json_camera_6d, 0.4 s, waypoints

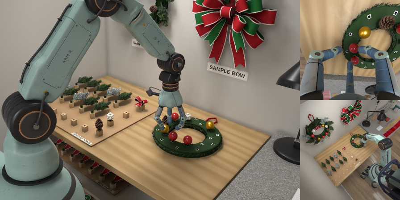R 77 94 1146, 2 90 43, 88 -22 43, 47, tips 0 -31 146, 27 16 147, -27 16 146. Base. Camera 690, 3 -90 -43
{"arm": {"position": [0.077, 0.094, 1.146], "rotation": [-0.477, -0.367, 0.798, 0.879, -0.216, 0.426], "gripper": 0.047, "thumb": [0.000, -0.031, 0.146], "index": [0.027, 0.016, 0.147], "middle": [-0.027, 0.016, 0.146]}, "base": [0.000, 0.000, 0.000]}

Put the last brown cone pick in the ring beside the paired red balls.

{"arm": {"position": [-0.073, 0.070, 1.175], "rotation": [-0.679, -0.303, 0.669, 0.734, -0.304, 0.607], "gripper": 0.047, "thumb": [0.000, -0.032, 0.146], "index": [0.027, 0.016, 0.147], "middle": [-0.028, 0.016, 0.146]}, "base": [0.000, 0.000, 0.000]}
